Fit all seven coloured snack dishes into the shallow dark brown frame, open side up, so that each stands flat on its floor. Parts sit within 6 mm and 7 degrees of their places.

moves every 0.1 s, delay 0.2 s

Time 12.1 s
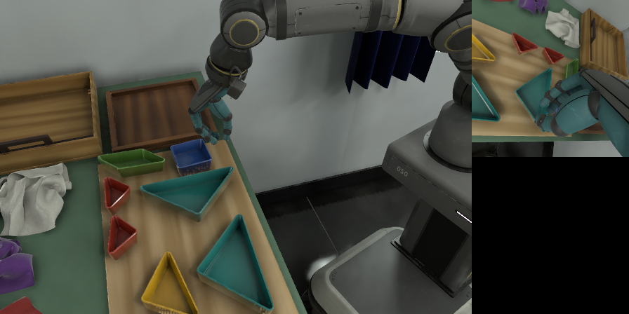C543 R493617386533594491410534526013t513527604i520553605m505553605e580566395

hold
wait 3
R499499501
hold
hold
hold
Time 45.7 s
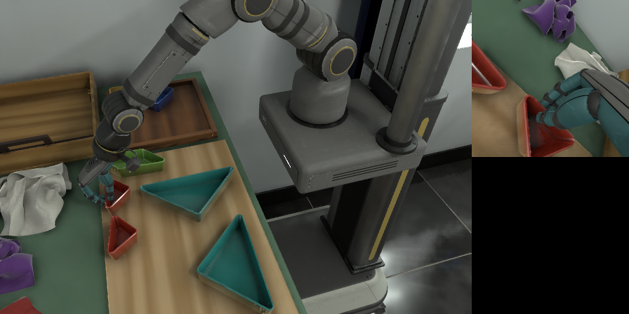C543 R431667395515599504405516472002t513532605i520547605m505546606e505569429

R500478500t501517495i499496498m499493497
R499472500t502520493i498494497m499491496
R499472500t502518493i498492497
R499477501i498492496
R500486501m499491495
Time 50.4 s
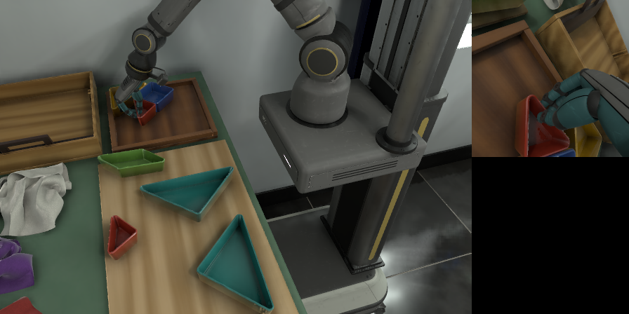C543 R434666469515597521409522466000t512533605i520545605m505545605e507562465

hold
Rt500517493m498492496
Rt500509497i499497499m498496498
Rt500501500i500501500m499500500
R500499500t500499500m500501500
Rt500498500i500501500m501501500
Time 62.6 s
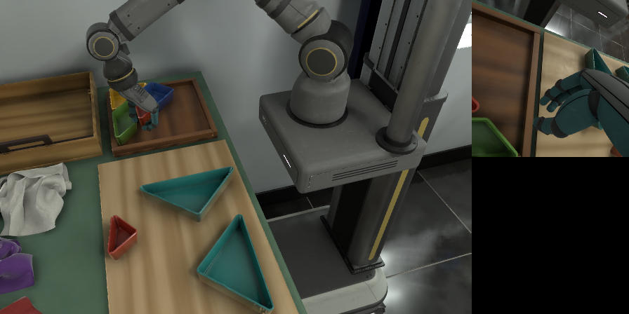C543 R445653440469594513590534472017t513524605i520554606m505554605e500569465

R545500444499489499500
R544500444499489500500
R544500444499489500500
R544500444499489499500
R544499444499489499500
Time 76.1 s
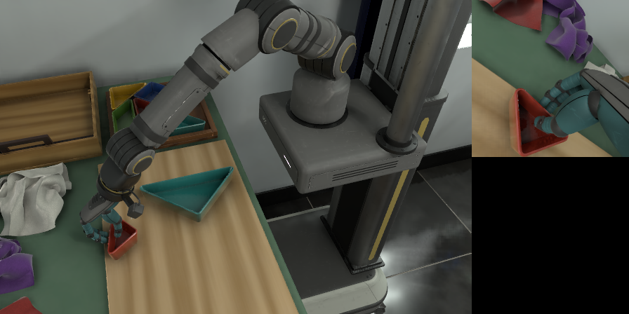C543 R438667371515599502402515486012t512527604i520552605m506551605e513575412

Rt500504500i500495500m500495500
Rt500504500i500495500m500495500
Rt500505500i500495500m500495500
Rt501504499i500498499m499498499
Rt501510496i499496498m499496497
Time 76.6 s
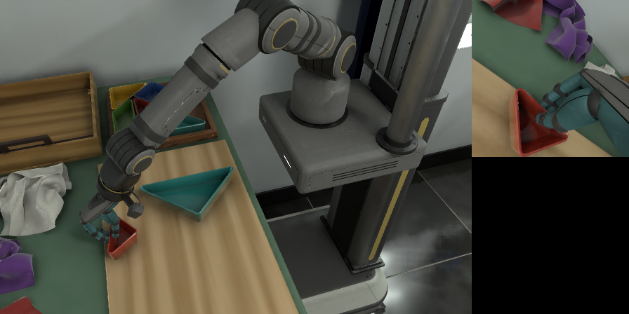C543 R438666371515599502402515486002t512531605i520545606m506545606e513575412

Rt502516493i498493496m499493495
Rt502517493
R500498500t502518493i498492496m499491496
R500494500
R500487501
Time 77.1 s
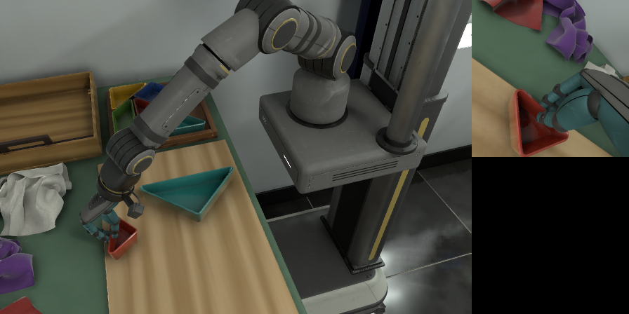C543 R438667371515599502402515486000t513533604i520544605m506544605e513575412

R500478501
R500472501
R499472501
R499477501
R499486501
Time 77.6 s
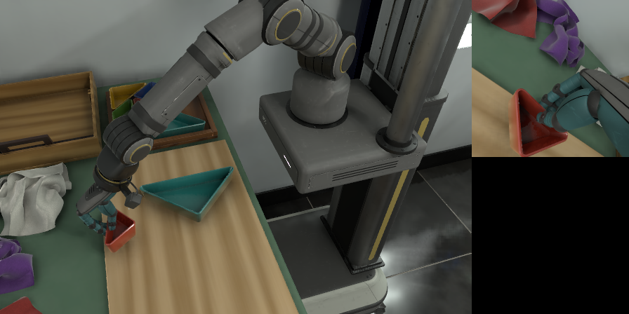C543 R438659370515599502402515486000t513532604i520544605m505544605e514572414

R500494501501500499500
hold
hold
hold
R500494509500502500500
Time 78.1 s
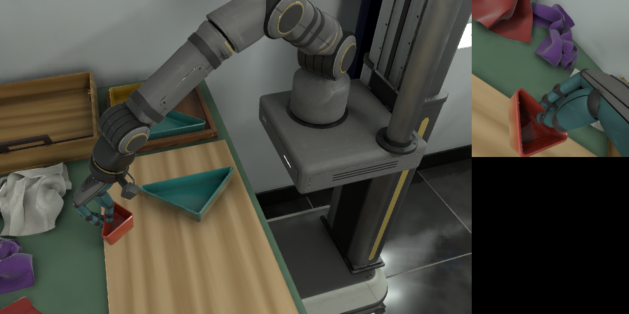C543 R438654371516599503402516486000t513532604i520544605m505544605e515570415

R500490520500506500500
R501490540500512500500
R501494556500517500500
R502497569500520500500
R503498574500521500500
R504499576501522500500
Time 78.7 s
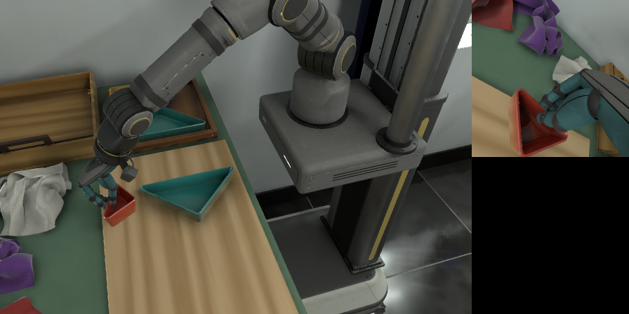C543 R438652380516599501401516495000t513532604i520544605m505544605e518565419

R504499576501522500500
R505500575501522500500
R506500575501522500500
R507500575501523500500
R507499575501523500500
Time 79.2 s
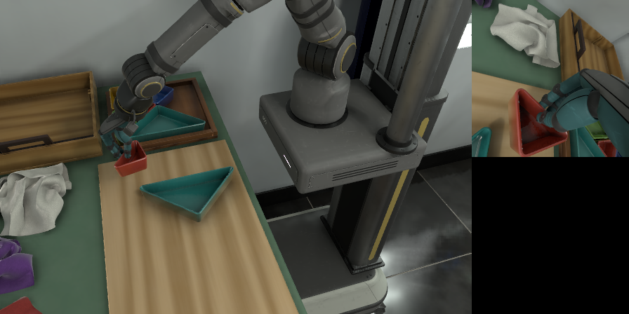C543 R440651416514599496406515532000t513532604i520544605m505544605e522557427

R508499575501522499500
R509499574501522499500
R510500574501522500500
R511500574501522500500
R511500574501521500500
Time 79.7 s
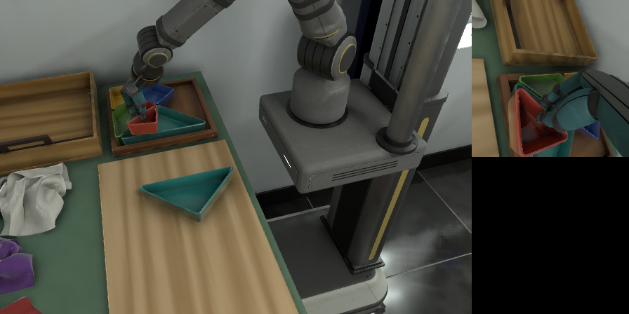C543 R443651450513599492423515562000t513532604i520544605m505544605e522555433

R512500574501521499500
R513501574501521499500
R514502573501521500500
R513504568501520500500i497491496
R512505560501518500500
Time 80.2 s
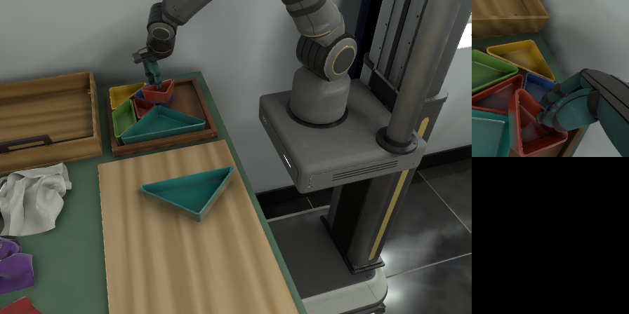C543 R448651483510599489448515584000t513532604i520544605m505544605e517555440

R509506545501513500500
R506506530501509500500
R503504515
hold
hold
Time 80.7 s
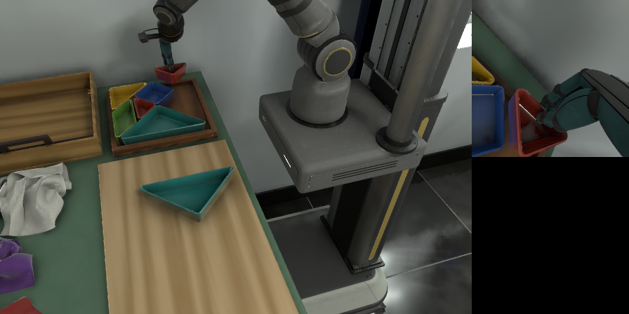C543 R453654508507599487471514595000t512532604i519544605m505544605e509560447

hold
hold
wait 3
R500504499
R500510499500499499500
R499516498
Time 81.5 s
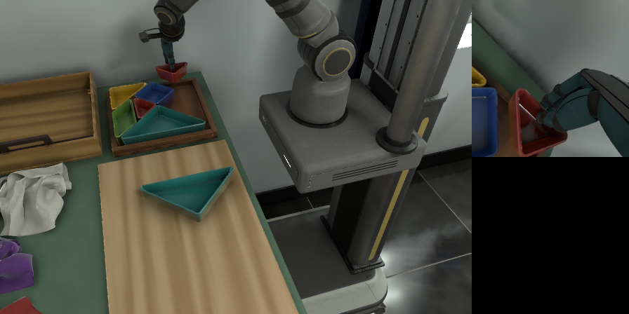C543 R453654509506599488472514595000t512532604i519544605m505544605e508560447

R498519498
R498520498
R499518499
R499514500
R499509500
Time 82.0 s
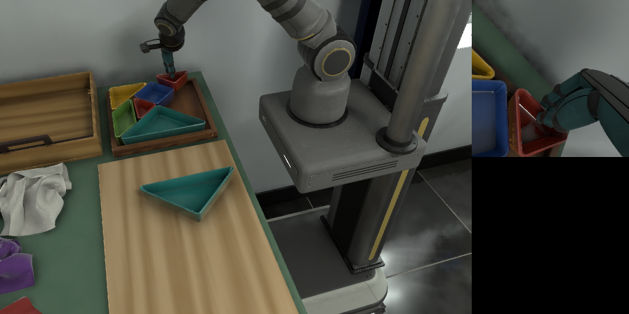C543 R453662509508599488472514595000t512532604i519544605m505544605e504563447

R499505500
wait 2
Rt501513495i499493497m499494497
R500499500t500504499i500498499m500498499
Rt500499500i500501500m500501500
Rt500499500m500501500
Rt500499500i500502500m500502500
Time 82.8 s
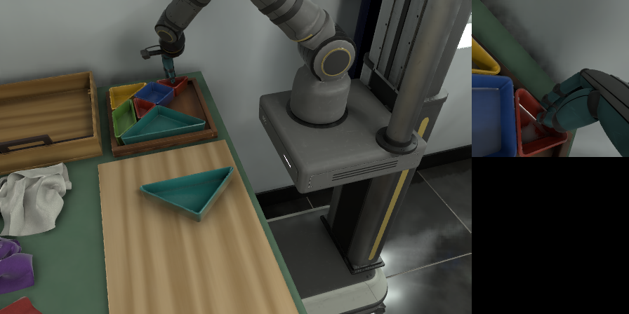C543 R452665508507599488472514595000t512531605i520544605m505544606e502565448

Rt500498500i500502500m500502500
Rt500495500i499507500m500507500
Rt500493500i500508500m500508500
Rt501496500
hold
R499499500
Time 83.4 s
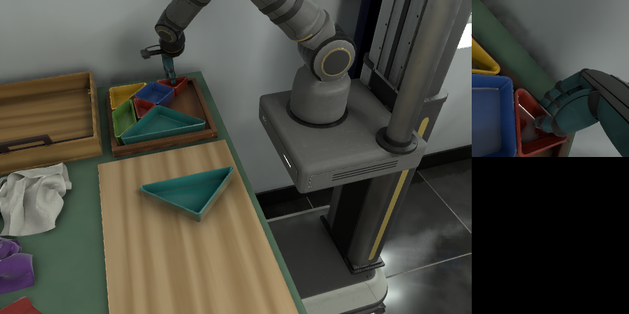C543 R452665508507599488472514595015t512525605i520552605m505552606e502565448

R500495500
R500490500
R500483500
R499478499
R498475493
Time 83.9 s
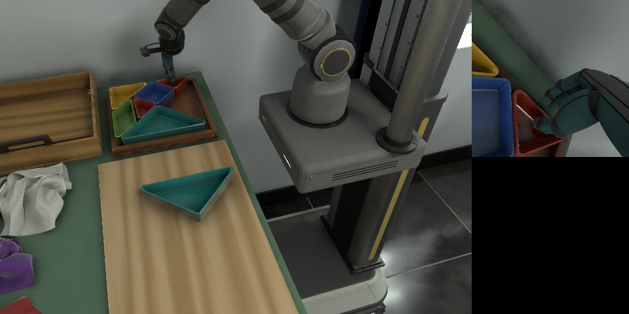C543 R452663508507599488472514595017t513524605i520554605m505554606e503565447

R496476483499500500500
R493482466498500500500
R491489450497500499500
R492496438496500499500
R494498433496500499500
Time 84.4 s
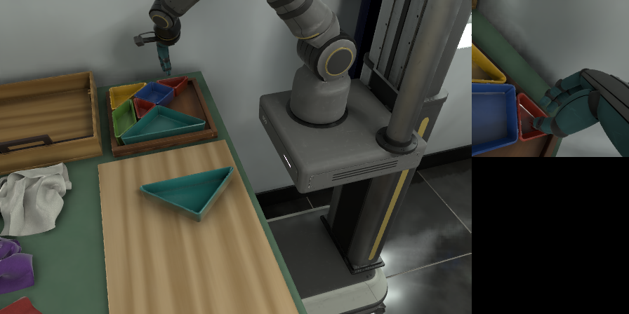C543 R451654503507599487472515595017t513524605i520554605m505554606e509560444

R498500432496500500500
R502500432496500499500
R506500432496500499500
R510500433496500499500
R514500433496500499500
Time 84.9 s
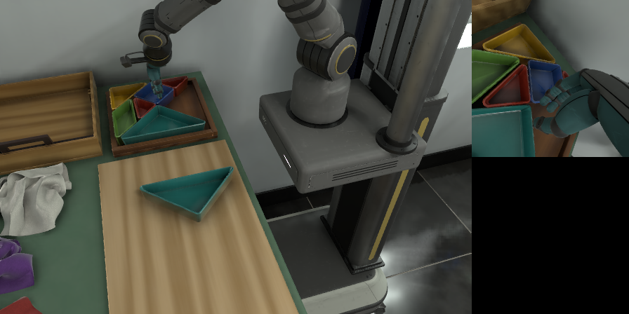C543 R450653470508598481472520594017t513524605i520554605m505554606e516558434

R517500434496500499500
R521500435496500499500
R523500436496500500500
R526502438496500499500
R528504440496500499500
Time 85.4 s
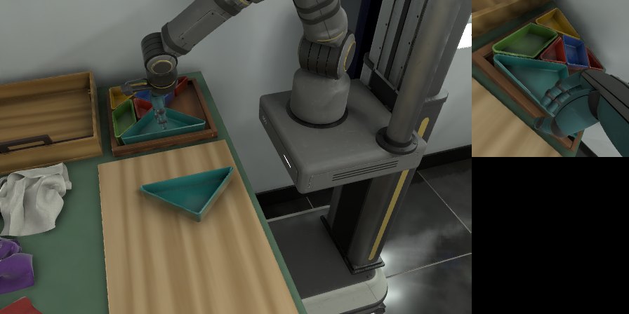C543 R457653439508597476472526593017t513524605i520554605m505554606e526555427

R528507444496500499500
R527510451
R521511464497500499500
R514511476
R506507489
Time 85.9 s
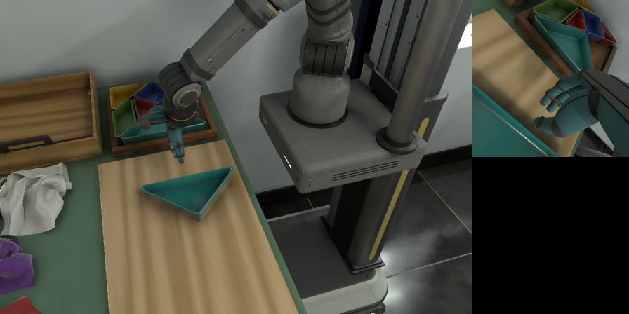C543 R469655416509595471472530591017t513524605i520554605m505554606e535555423

hold
R500500500
hold
hold
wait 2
R499500502
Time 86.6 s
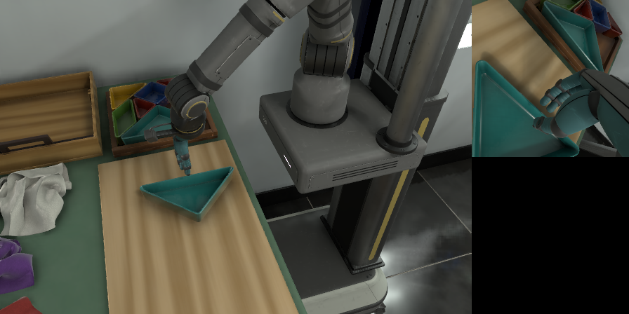C543 R473658409509595470472532591017t513524605i520554605m505554606e536555421

hold
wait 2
R499506502
R499512503
R499518503
R499519502
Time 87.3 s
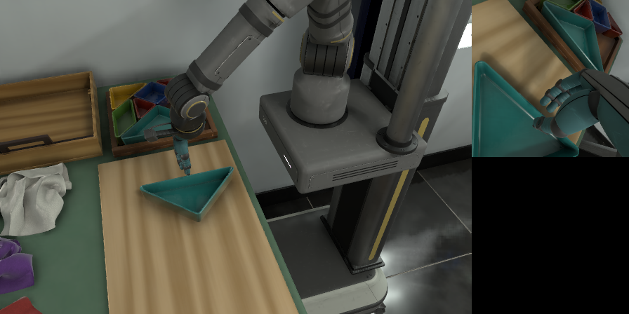C543 R473658410509595470472532591017t513524605i520554605m505554606e535556421

R499516501
R499511500
R500505500
hold
R500500501
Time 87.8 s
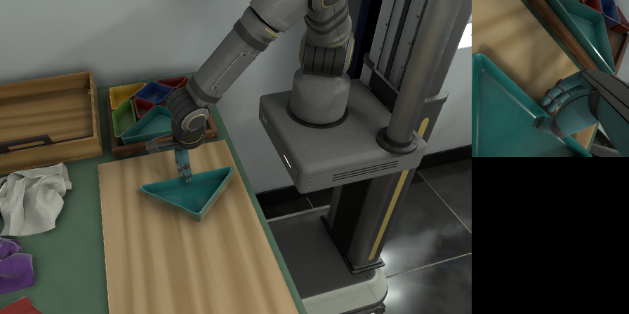C543 R473666410510595470472532591017t513524605i520554605m505554606e533559417

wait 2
Rt500506500i500495500m500494500
hold
Rt500506500i500494500m500494500
Rt500506500i500494500m500494500
Rt500505500i500494500m500494500
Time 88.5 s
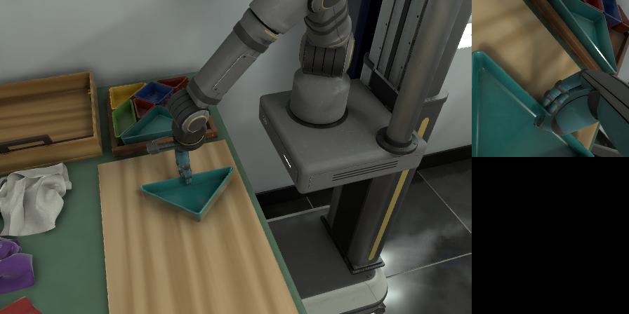C543 R473666410509595470472532591010t513528605i520551606m505550606e533559417

Rt500506500i500494500m500498500
R500497500t500508497i499496498m500495497
R500492500t502522490i497490495m499489493
R499484500t504533480i495484491m498483489
R499474501t505535478i496483491m498483489
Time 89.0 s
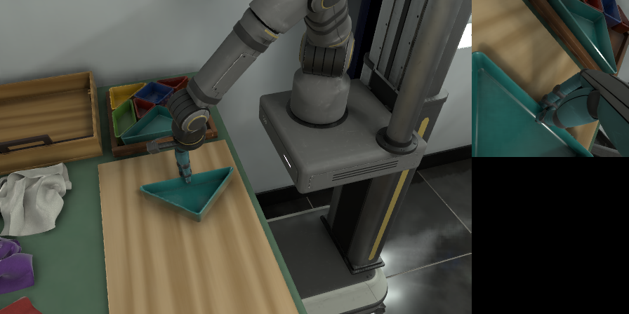C543 R473666410509595470472532591001t513532606i521546606m506546606e533559417

R499471501
R500473501i495485492
R500481501500500500500
Rt506533479
hold
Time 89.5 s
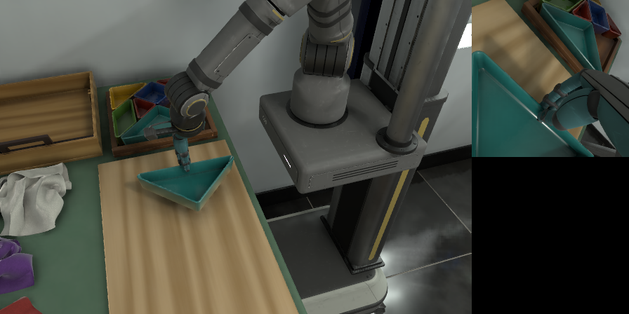C543 R473656410509595470472532591000t512534604i519545605m505545605e536555422

hold
R497495508500504500500
R494491517500510500500
R490490534499520500500
R488494549499530500500
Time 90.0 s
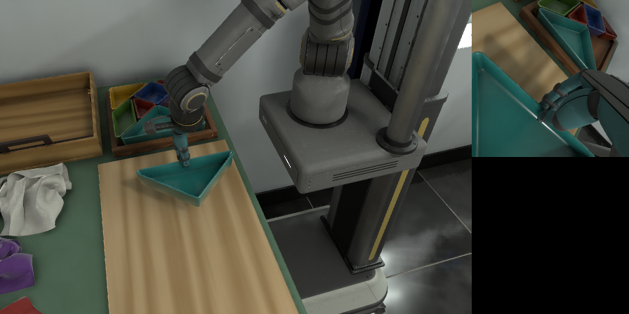C543 R472654411509595470473531591000t512534604i520544605m505545605e537554424

R489497560500536499500
R491498564500539499500
R495499565500540499500
R499499566500540500500
R503499565500540500500
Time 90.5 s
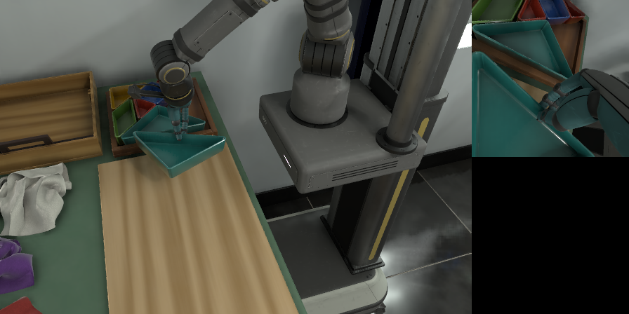C543 R467651432495595469516531594000t512534604i520544605m505545605e532554427

R507499565500540500500
R511500565500540500500
R515502565500539500500
R517503560500536500500
R518505553500532500500
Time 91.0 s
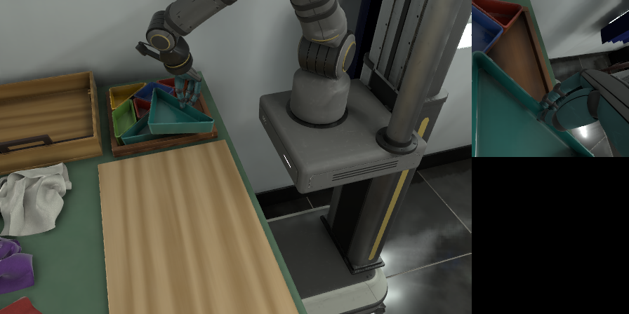C543 R468651459479595476564532570000t513534604i520544605m505545605e524555430

R515505539500524500500
R510505526500516500500
R505503513500508500500
hold
hold
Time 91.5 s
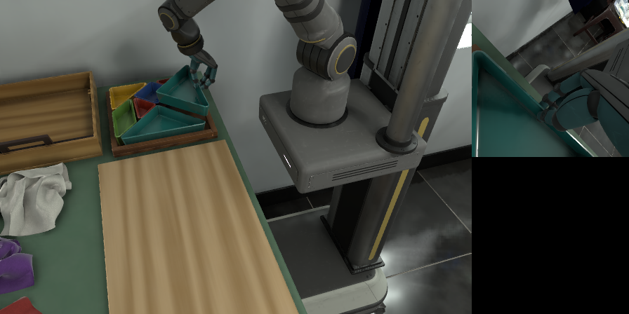C543 R475654484470595489591531529000t513534604i520544605m505545605e515558435

R500499500
hold
R500500500
R500504500501500501500
R500509499
R499514499
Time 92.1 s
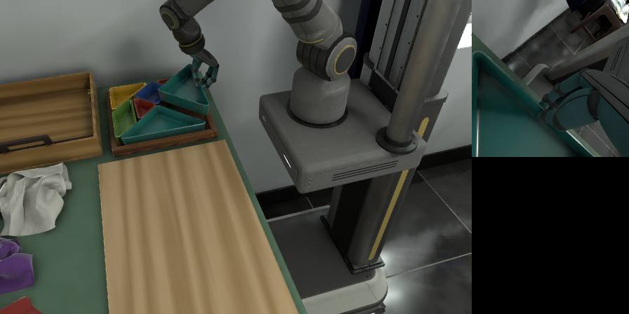C543 R475654485470595490591531526000t513534604i520544605m505545605e514559435

R498518499
R497519500
R498518500
R499513500
R500509500500499500500
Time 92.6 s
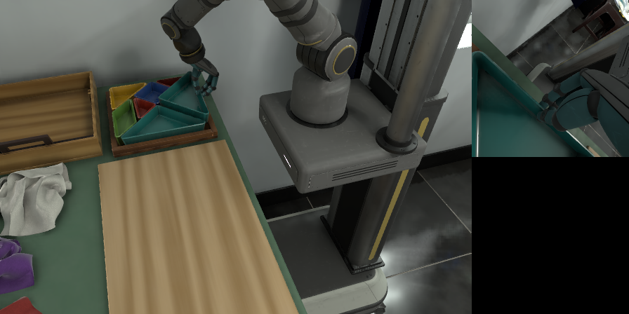C543 R475661485470595491591531527000t513534604i520544605m505545605e510562434

hold
hold
hold
R500500500t504527486i497488494m499488493
Rt501510496i499496498m500496498
Rt500499500i500501500m499500500
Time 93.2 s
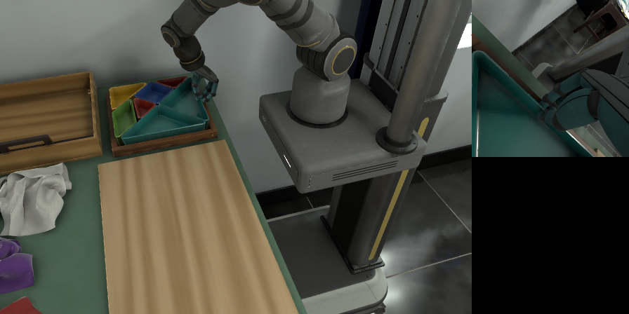C543 R475666485470595491591531527000t513534604i520544605m505545605e507564434

Rt500499500i501501500m499501500
Rt500499500i500502500m500502500
Rt500499500i500502500m500503500
Rt500495499i500506500m500506500
Rt500492499i500507500m500507500
Rt500494500
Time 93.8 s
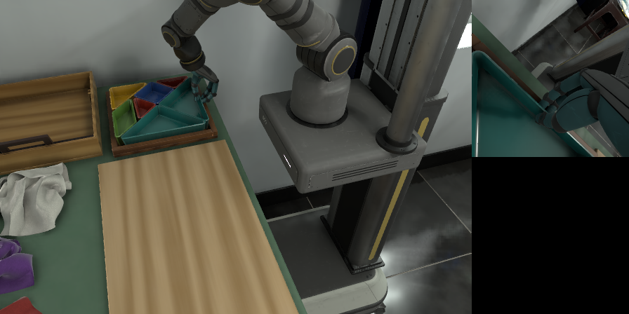C543 R475666485470595491591531527004t513531605i520547605m505547605e508564434

hold
R500499500
R500495500i501502500
R500489500
R499480500
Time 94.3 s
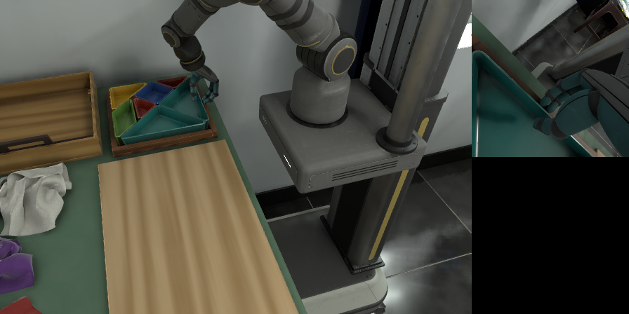C543 R475665485470595491591531527017t512524604i520553605m505554605e508564434

R499475501
R500480500i500499500
hold
R500498500
hold
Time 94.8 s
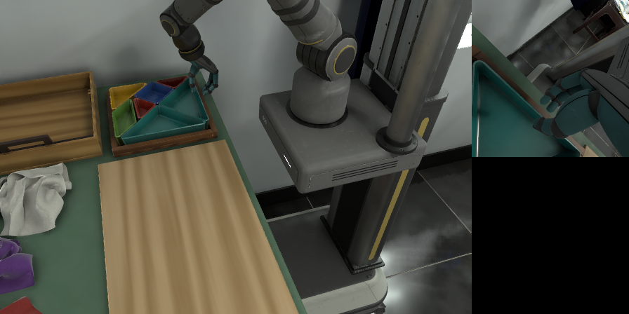C543 R475658485470595491591532527018t512524604i520555605m505554605e512560434

hold
R496494496t500494500i500507500m500507500
R492487489t500489500i500512500m500512500
R484474477t500484500i500516500m500516500
R478464468t500482500i500518500m500517500
R475459464t500481500i499516501m500518500
